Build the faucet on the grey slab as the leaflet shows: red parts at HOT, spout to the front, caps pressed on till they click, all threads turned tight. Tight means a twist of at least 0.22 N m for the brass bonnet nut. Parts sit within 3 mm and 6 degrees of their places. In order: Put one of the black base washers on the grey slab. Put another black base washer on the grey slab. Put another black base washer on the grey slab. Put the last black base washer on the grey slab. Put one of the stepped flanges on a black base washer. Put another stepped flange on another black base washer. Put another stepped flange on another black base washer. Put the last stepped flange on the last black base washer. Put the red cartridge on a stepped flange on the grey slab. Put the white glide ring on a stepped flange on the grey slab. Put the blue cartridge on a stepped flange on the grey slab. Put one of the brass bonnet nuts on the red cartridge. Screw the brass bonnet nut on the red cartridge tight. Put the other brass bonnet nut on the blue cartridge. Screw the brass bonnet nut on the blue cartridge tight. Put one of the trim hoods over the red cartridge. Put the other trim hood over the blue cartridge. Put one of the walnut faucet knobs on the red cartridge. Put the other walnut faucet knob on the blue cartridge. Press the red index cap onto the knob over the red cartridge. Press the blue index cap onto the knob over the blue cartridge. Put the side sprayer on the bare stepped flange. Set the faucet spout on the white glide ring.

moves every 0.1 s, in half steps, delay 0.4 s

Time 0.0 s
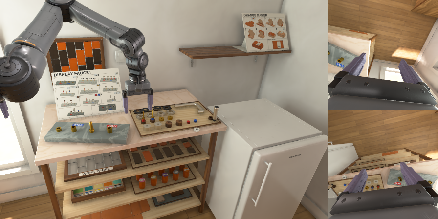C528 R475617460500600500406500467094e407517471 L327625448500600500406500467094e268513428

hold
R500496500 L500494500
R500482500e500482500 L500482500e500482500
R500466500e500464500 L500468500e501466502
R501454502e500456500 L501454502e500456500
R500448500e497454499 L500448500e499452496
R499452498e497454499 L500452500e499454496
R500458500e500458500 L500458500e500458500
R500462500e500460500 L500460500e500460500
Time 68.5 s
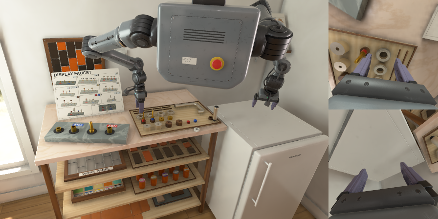C528 R648647536511588545403500524094e613521538 L468676566500600500466501594064e414570531

L500516500
L500534500
L502536499
L502528499500500500460
L500516500502500499460
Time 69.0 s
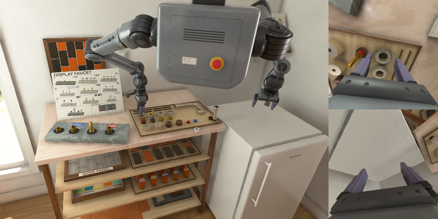C528 R648647536511588545403500524094e613521538 L469680566500600500467501594064e416572531

L498506501502500499460
L498502501
L500500500500500500460
L500500500500500500490
L500500500500500500490
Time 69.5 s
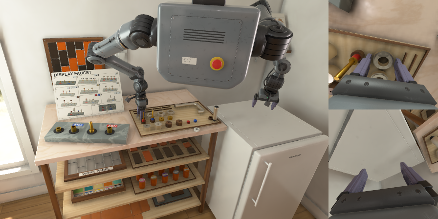C528 R648647536511588545403500524094e613521538 L469688566500600500467500594064e418576532

L500500500500500500490
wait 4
L495476498
L487450494500498500500
L468434488500496500500
L448432478498494501500
L424448464498492501500
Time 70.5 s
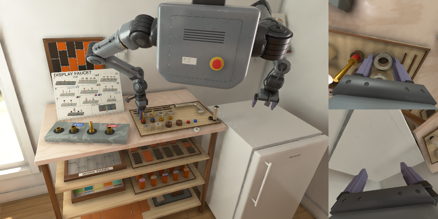C528 R648647536511589545403500524094e613521538 L469688566501600500467500594055e418576531

L410470459500492500500
L404486454500494500500
L404494454500494500500
L405496456500492500500
L402498455500492500500
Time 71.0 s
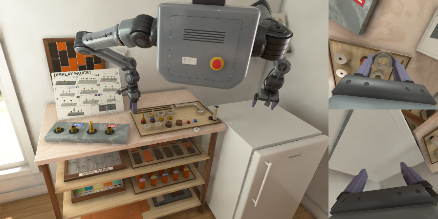C528 R648647536511588545403500524094e613521538 L455672560500600500462500592055e407563524

L402498455500494500500
L404496454500494500500
L405496456500492500500
L403496457500492500500
L402496455500492500500e497472478
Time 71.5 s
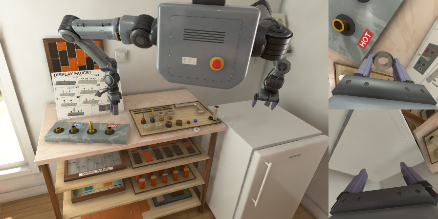C528 R648647536511589545403500524094e613521538 L430671549500600500456500590055e399545511

L402496455500492500500
L405498456500494500500
L404498454500494500500
L404496454501492502500
L405496456501492502500
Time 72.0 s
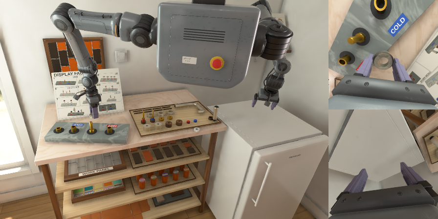C528 R648646536511588545403500524094e614521538 L400670535500600500449500586055e397533503

L412500460500494500500
L425506466500494500500
L454520478
L480528490
L495520498
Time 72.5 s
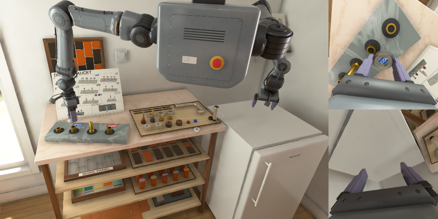C528 R648647536511589545403500524094e614521538 L374669523500600500444500583055e397529501

L500506500
hold
hold
L489500493491500511500
L478500486484500522500
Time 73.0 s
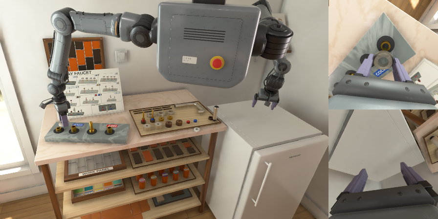C528 R648647536511588545403500524094e614521538 L365674518500600500442500582055e397536503

L478500484481500525500
L480502484481500525500
L485508488483500525500
L491514492484500522500
L495510498
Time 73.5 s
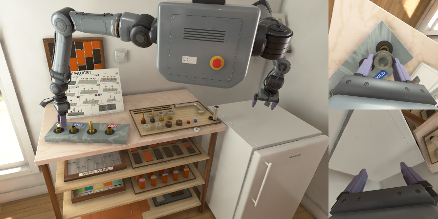C528 R648647536511588545403500524094e614521538 L363674517492599494442500581055e397536503

L498504501497500503500
hold
hold
hold
L500502500
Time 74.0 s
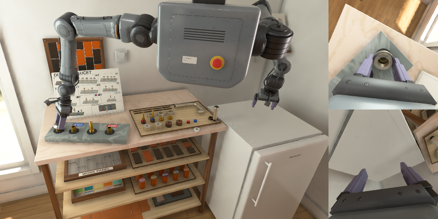C528 R648647536511588545403500524094e614521538 L359676514472594480442500581055e397541506

L500506500
L499508498
L497508499
L497506499503500497500
L497502497506500494500
L495502498510500486500
